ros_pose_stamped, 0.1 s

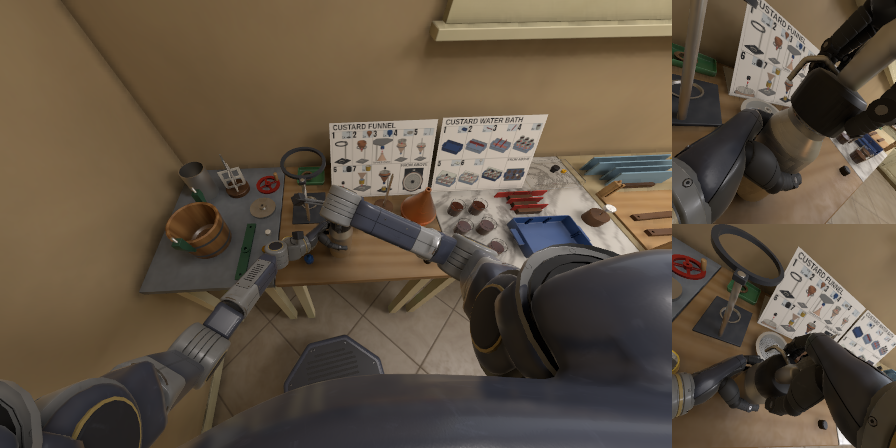R 475 -118 208, 0 0 -100, 91 -41 0, 70, tips 16 5 124, 22 90 126, 4 90 126, -13 82 121, -28 85 109. L 471 -130 94, -29 -89 -35, -95 30 0, 65, tips 15 -7 124, 22 -85 125, 5 -87 125, -12 -90 121, -28 -90 109. Base. Head -13 57. Camera 102 -16 767, 53 -12 -84, -22 -98 0
right_pose: {position: {x: 0.4750, y: -0.1178, z: 0.2077}, orientation: {x: -0.840, y: -0.542, z: 0.001, w: 0.001}}
right_gripper: {position: 0.0702}
right_thumb: {thumb_x: 0.0160, thumb_y: 0.0049, thumb_z: 0.1244}
right_index: {index_x: 0.0223, index_y: 0.0903, index_z: 0.1257}
right_middle: {middle_x: 0.0044, middle_y: 0.0900, middle_z: 0.1257}
right_ring: {ring_x: -0.0128, ring_y: 0.0815, ring_z: 0.1214}
right_little: {little_x: -0.0275, little_y: 0.0848, little_z: 0.1091}
left_pose: {position: {x: 0.4712, y: -0.1303, z: 0.0936}, orientation: {x: 0.484, y: -0.663, z: 0.336, w: 0.462}}
left_gripper: {position: 0.0645}
left_thumb: {thumb_x: 0.0147, thumb_y: -0.0066, thumb_z: 0.1238}
left_index: {index_x: 0.0217, index_y: -0.0849, index_z: 0.1250}
left_middle: {middle_x: 0.0046, middle_y: -0.0874, middle_z: 0.1253}
left_ring: {ring_x: -0.0121, ring_y: -0.0901, ring_z: 0.1211}
left_little: {little_x: -0.0278, little_y: -0.0901, little_z: 0.1089}
base: {forward: 0.0000, left: 0.0000, turn_left: 0.000}
head: {pan: -0.221, tilt: 0.991}

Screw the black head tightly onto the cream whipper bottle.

right_pose: {position: {x: 0.4751, y: -0.1182, z: 0.2072}, orientation: {x: -0.842, y: -0.540, z: 0.001, w: 0.000}}
right_gripper: {position: 0.0912}
right_thumb: {thumb_x: 0.0154, thumb_y: -0.0074, thumb_z: 0.1234}
right_index: {index_x: 0.0218, index_y: 0.0982, index_z: 0.1256}
right_middle: {middle_x: 0.0044, middle_y: 0.0987, middle_z: 0.1256}
right_ring: {ring_x: -0.0127, ring_y: 0.0945, ring_z: 0.1214}
right_little: {little_x: -0.0271, little_y: 0.0942, little_z: 0.1071}
left_pose: {position: {x: 0.4711, y: -0.1301, z: 0.0935}, orientation: {x: 0.485, y: -0.661, z: 0.337, w: 0.464}}
left_gripper: {position: 0.0499}
left_thumb: {thumb_x: 0.0156, thumb_y: -0.0608, thumb_z: 0.1079}
left_index: {index_x: 0.0210, index_y: -0.0583, index_z: 0.1220}
left_middle: {middle_x: 0.0048, middle_y: -0.0726, middle_z: 0.1225}
left_ring: {ring_x: -0.0114, ring_y: -0.0812, ring_z: 0.1206}
left_little: {little_x: -0.0283, little_y: -0.0850, little_z: 0.1099}
base: {forward: -0.0001, left: 0.0001, turn_left: 0.000}
head: {pan: -0.221, tilt: 0.988}
